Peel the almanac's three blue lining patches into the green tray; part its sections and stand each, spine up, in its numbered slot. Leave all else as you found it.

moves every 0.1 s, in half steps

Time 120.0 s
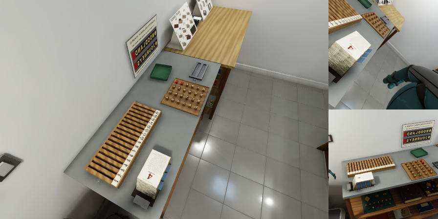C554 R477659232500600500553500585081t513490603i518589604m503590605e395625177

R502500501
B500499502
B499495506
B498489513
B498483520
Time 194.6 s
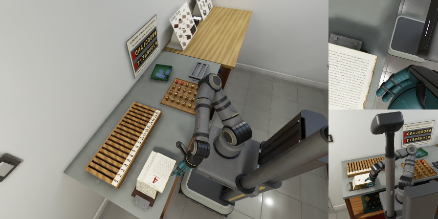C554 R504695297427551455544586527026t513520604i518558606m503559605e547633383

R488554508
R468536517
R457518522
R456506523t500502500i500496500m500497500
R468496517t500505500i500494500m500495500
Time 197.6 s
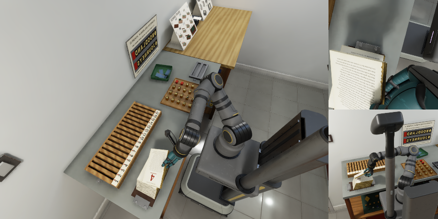C554 R493678303427552455544586527005t514530604i518549604m504546604e550633385

hold
Rt498516494
hold
hold
hold
Rt499516493 B500499500
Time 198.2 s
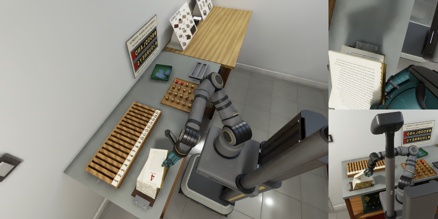C554 R493678303427552455544586527005t514530604i518549604m504546604e550633385

B500498500
Rm500496498 B500496500
B499494500
B499493500
B499492500
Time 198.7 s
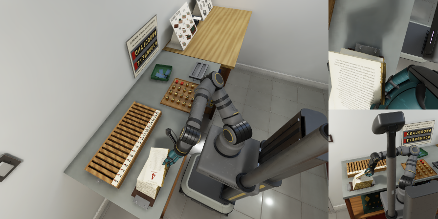C554 R494678305427552455544586527005t514530604i518549604m503546604e551633387

B499491500
Rt498516493 B499490500
B499490500
B499489500
B498489500
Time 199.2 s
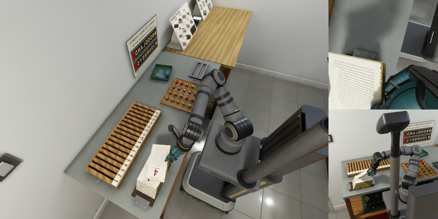C554 R496678309427552456544586527005t513530604i518549604m503547604e554633391

Rt499516494 B498489500
B499490500
B499490500
B499491500
B499492500
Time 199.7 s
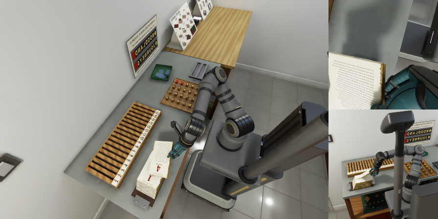C554 R499678313427552455544586527005t513530604i518549604m503547604e556633395

B499493500
Rt499516493 B499494500
B499495500
hold
hold
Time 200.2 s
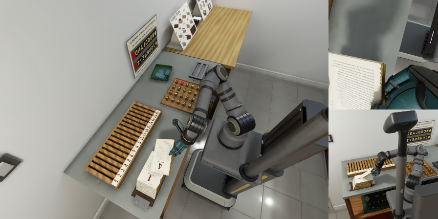C554 R501678316427552455544586527005t513530604i518549604m503547604e558633398

B500499500
B500498500
B500496500
B500495500
B499493500
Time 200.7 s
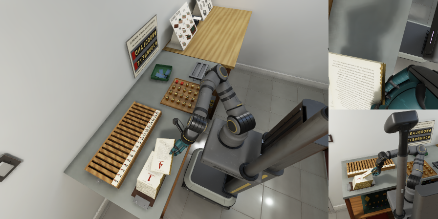C554 R501678317427552456544586527005t513530604i518549604m503547604e559633399

B499492500
B499491500
B499490500
B499490500
B498489500
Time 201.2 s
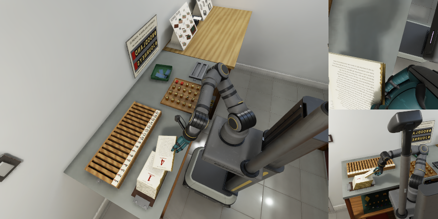C554 R504678321427552455544586527005t513530604i518549604m503547604e561633403

B498489500
Rm501495499 B499489500
B499490500
B499490500
B499491500
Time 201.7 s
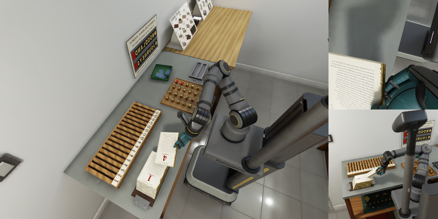C554 R507678325427552455544586527005t513531604i518549604m504547605e564633407

Rm500495497 B499492500
Ri499492497 B499494500
B499495500
B500496500
hold
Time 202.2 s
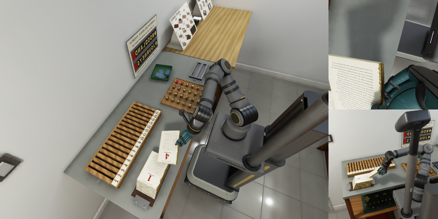C554 R508678328427552455544586527005t512531604i517549604m504547605e566633410

hold
Rm500495498 B500499500
B499497500
B499495500
B499494500
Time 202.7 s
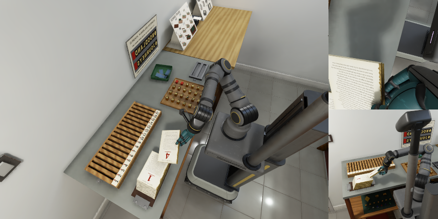C554 R509678329427552456544586527005t512531604i517549604m503547605e566633411

B499493500
B499492500
B499491500
B499490500
B499489500
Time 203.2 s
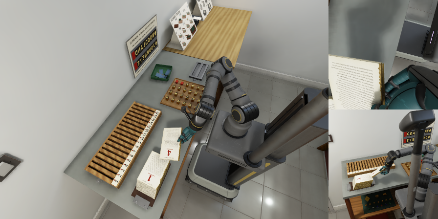C554 R511678333427552456544586527005t512531604i517549604m503547605e569633415

B499489500
B499489500
B499489500
B498490500
B498491500
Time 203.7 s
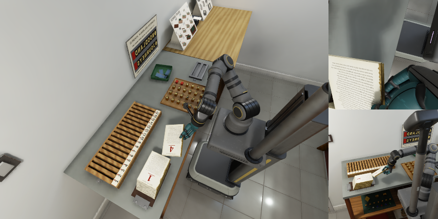C554 R514678338427552455544586527005t512531604i517549604m503547605e572633420

Rt500516493 B499491500
B500492500
B500494500
B499496500
B499497500
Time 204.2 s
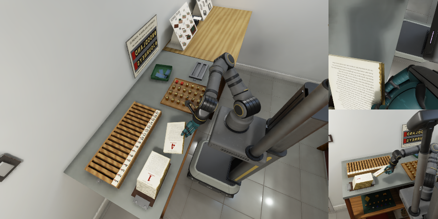C554 R516678341427552455544586527005t512531603i517549604m503547605e573633423

hold
B500499500
B500498500
B500496500
B500495500
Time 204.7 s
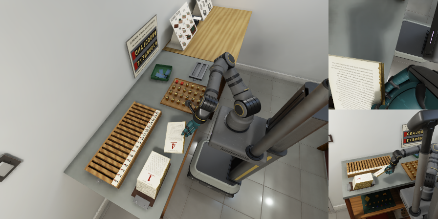C554 R517678341427552456544586527005t512531603i517549604m503547605e574633423

B499494500
B499493500
B499491500
B499490500
B499490500
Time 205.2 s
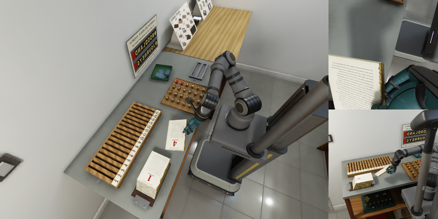C554 R519678345427552456544586527005t512531603i517549604m503547605e576633427

B498490500
B498489500
B499489500
B499489500
B499490500
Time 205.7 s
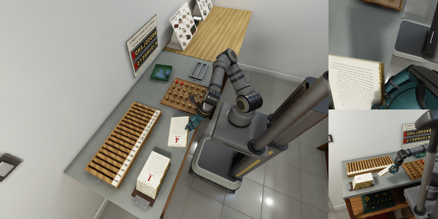C554 R522678350427552455544586527005t512531603i517549604m503547605e579633431

B499491500
B499492500
B499493500
B499494500
B500496500
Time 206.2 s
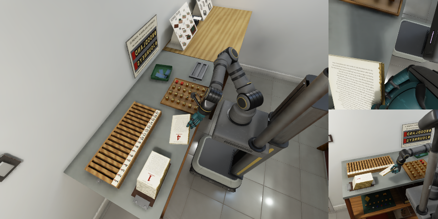C554 R524678353427552455544586527005t512531603i517549604m503547605e581633435

hold
hold
B500499500
B499497500
B499495500
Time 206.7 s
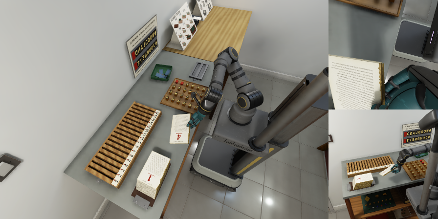C554 R524678354427552456544586527005t512531603i517549604m503547605e582633436

Ri501493497 B499494500
B499493500
B499492500
Ri499493498 B499490500
Ri499493498 B499489500
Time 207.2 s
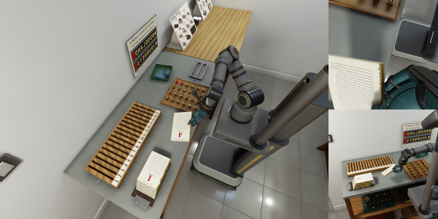C554 R526678357427552456544586527005t512531603i518549604m503548605e584633439

B499489500
B499489500
B499490500
Rm500494498 B499490500
B499490500
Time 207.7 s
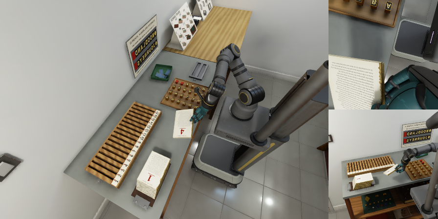C554 R529678362427552455544586527005t512531603i518550604m503548605e587633444

B499491500
B499492500
Ri500492497 B499494500
B499495500
hold
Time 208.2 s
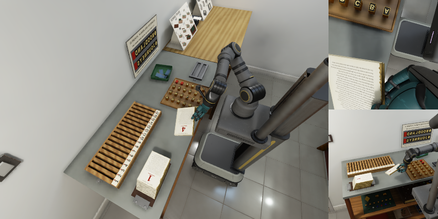C554 R531678365427552455544586527005t512531603i518549604m503548605e589633447

hold
hold
hold
hold
hold
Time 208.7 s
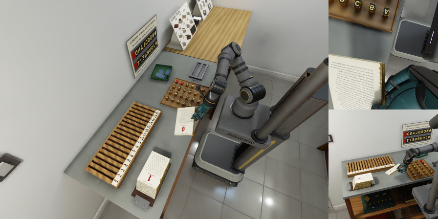C554 R531678365427552455544586527005t512531603i518549604m503548605e589633447

Ri499493498
hold
hold
Ri500492497
hold
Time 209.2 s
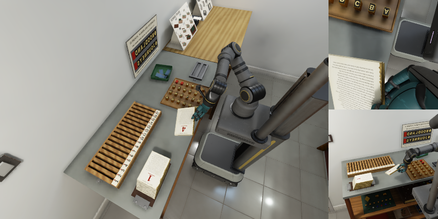C554 R531678365427552456544586527005t512531603i517550605m503548605e589633447

R500500500m501494497
R499508489500506504500
R500516476502514508500
R500530458502526514500
R499542443502534519500
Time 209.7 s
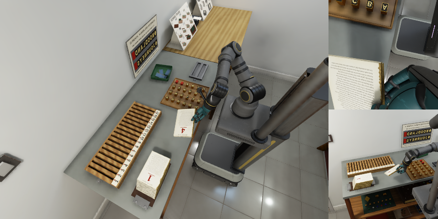C554 R531680362423550461543587525005t512531603i518549604m504548605e587630443

R499550432501540522500
R499554428502542523500t500516494
R499554428502542523500
R498554426502542523500e468458343
R496552427501542526500e456488346
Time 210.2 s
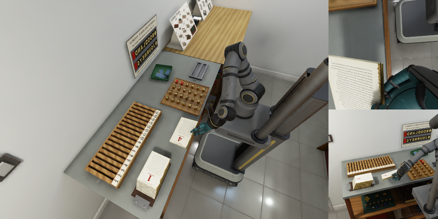C554 R530691349408538486535592516005t512531604i518549604m504548605e582616417

R496552427501542526500t501516493
R497556424501542526500
R498562426502542523500
R499572428502540523500
R500576434503536521500
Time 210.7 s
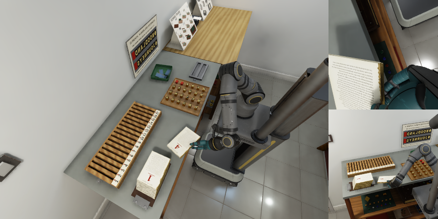C554 R529702335403522514523597508005t513531604i518550604m504548605e570624389

R501574451501526517500
R503566468502518513500
R502552486
R502538495
hold
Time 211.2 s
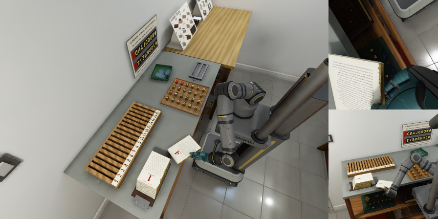C554 R529714328405513528516599507005t513531603i518550604m504548605e566637374

hold
hold
hold
hold
hold
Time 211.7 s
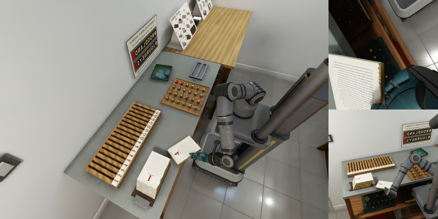C554 R529716328405513527516599507005t513531603i518550604m504548605e565637374

hold
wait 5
R498508501
R498516501500502500500
R498520501
R498518501
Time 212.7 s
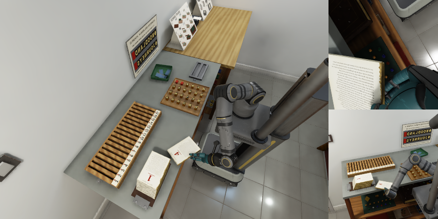C554 R529718328405513528516599507005t513531603i518550604m504548605e565639373

R499514503
R499510503
Rm500493497
hold
hold
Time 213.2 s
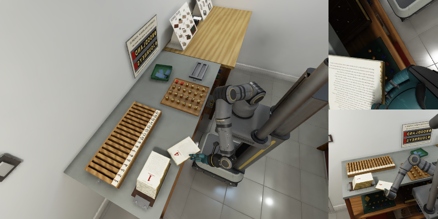C554 R529720328405513528516598507005t513532603i518550604m503548605e565640372

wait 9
Rt500511496i500494498m500495498
Rt500503499i500498500m500498500
Rt500499500i500501500m500501500
Rt500499500i500501500m500501500
Rt500498500i500502500m500502500
Rt500498500i500502500m500502500
Rt500493500i500507500m500509499
Rt500492501i500509500m501510499
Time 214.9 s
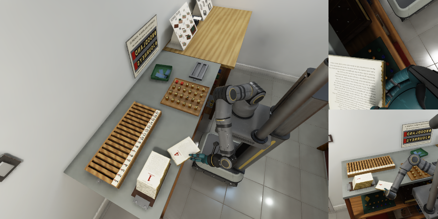C554 R529720328405513528516599507017t513526604i518556605m503555605e565640372

Ri500509500
Ri500503500m500503500
Rt500498500i500498500m500499500
R501500502
R501502502
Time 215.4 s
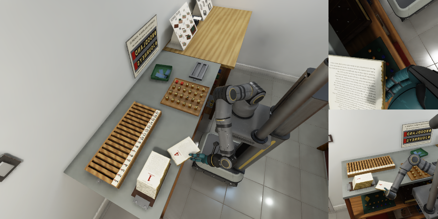C554 R529720328405513528516599507026t512521604i518559605m503559605e565640372

hold
R500502500
R508500494
R519500484
R536500472
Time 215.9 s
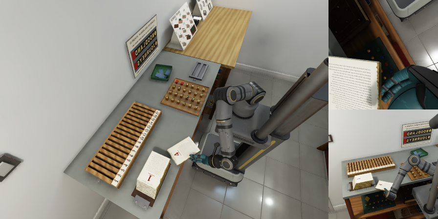C554 R530720326405513528516599507025t512521604i518559605m503558605e565641371

R546498465499498498500t500496500i500504500m500504500
R548490471500492491500t500490500i500509500m500509500
R548480489499484483500
R551472514499472470500e494458554
R556468538499462461500
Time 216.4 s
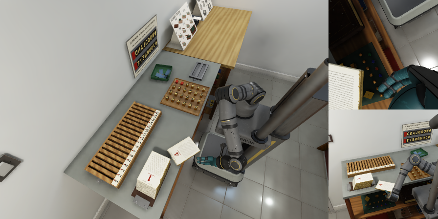C554 R540718322405523519525596508043t512511604i518567605m503567605e566639371

R548468559498456454500
R537472573497454453500
R513476584498454450500
R494482589498454450500
R471486589499452452500e507496660
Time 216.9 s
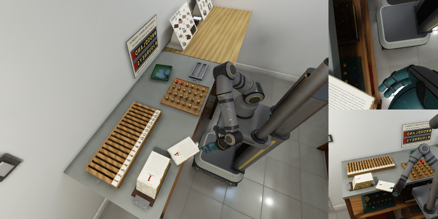C554 R545714336417554489552583520044t512511604i518567605m503567605e566627397

R458490584497454453500
R451494570498458459500
R451496552497466466500
R459500530497474475500
R469504515498482481500
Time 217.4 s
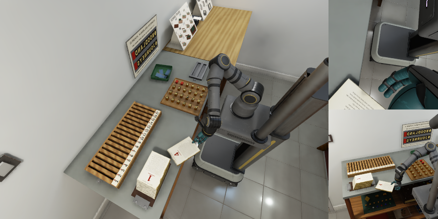C554 R537714347438572470564569533044t512511604i518567605m503567605e566632420

R481504507499488489500
hold
hold
hold
hold
R493498499504500494500
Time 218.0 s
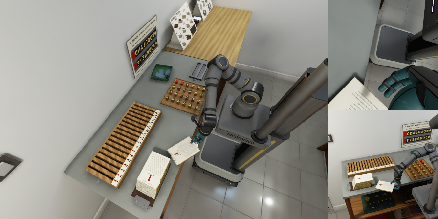C554 R535714347442574468565567536044t512511604i518567605m503567605e565635421

R487498495507500488500
R482498491507500488500
R484500490
R485500492
R485500492
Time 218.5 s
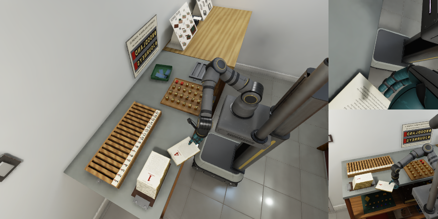C554 R532715345446579470569561538044t512511604i518567605m503568605e563637418

R485498492
R483498492
R483498492
R485500492
hold
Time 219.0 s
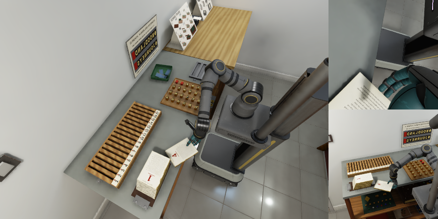C554 R529715343446579470569561538045t512511604i518568605m503568605e561638416

Rm500500501
R502498504m500499501
R507498506i500499501m500498501
R511500510
R514500511m500498500
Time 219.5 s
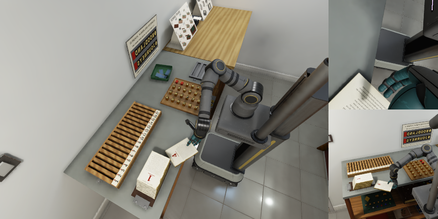C554 R530715344446579470569561538045t512511604i518568606m503567606e562638416

R511500510
Rm500500499
hold
R501498502
Rm500501500
hold
R502500504498500505500t500506500i500494499m500495500
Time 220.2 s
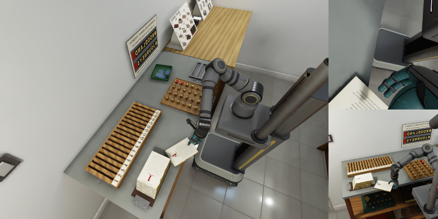C554 R531715345446579470569562538044t512511604i518567606m503568605e562637417

R507500506492498515500t500511500i500489499m500489500
R511502510487496524500t501505500i500497499m500499500
R517502512482494528500t501500500i500499500m500499500
R517504512482494528500t500503500i500497500m500496500
R516502510481494531500i500496500m500495500
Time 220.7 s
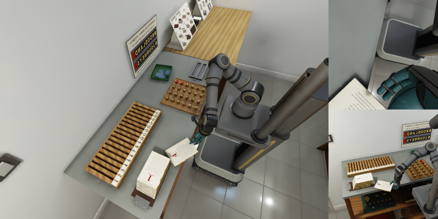C554 R533715346435566462557575534030t513518604i518560605m504560605e566633421

R512504507485496525500i500496500m500495500
R506504504t500503500m500499500
R501506502t501510498i500494499m500497499e500504504
R496508500t500501500i500499500m500499500
R495508498t500507498i500495499m500497499
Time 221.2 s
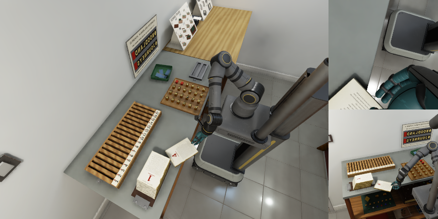C554 R534716346430558458549582530018t513525604i518555605m504556605e569631424

Rt499497501i500502501m500501501
R495502498
R492500497t500496501
R488498494
R482498491
